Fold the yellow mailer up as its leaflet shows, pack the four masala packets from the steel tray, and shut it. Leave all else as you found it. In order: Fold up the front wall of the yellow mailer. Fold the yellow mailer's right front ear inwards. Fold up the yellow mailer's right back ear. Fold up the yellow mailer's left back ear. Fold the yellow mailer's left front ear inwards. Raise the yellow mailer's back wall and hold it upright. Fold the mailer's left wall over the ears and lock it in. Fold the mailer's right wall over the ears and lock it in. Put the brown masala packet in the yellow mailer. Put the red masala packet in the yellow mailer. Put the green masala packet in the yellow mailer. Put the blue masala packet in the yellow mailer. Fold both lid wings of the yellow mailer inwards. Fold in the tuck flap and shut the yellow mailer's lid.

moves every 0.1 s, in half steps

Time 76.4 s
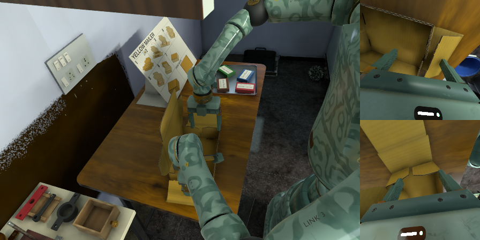C544 R505666407501599485596495474091e554582459 L490671359497597524481523405110e519613279

L487538451475498505500
L491550470478500504500
L497546489482502504500
L497532501487500502500
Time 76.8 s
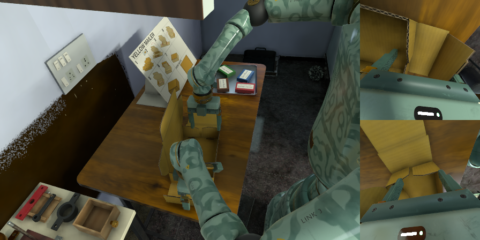C544 R505666407501599485596495474091e554582459 L488678352495599509481508402110e519615281

L499518506
L500510513
L502506513
L502504514
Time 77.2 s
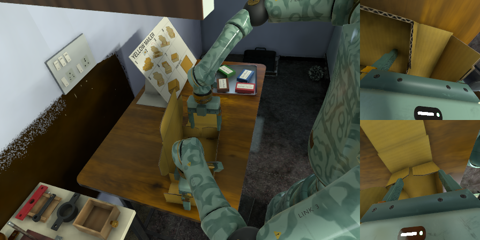C544 R505666407501599485596495474091e554582459 L488681353493600504481503402110e519615284

hold
hold
hold
L500504509
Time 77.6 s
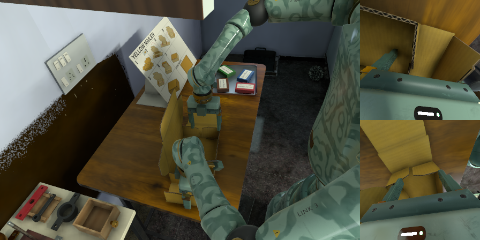C544 R505666407501599485596495474091e554582459 L489681354493600504481503402110e518616285

L500504513
L501504512
hold
hold
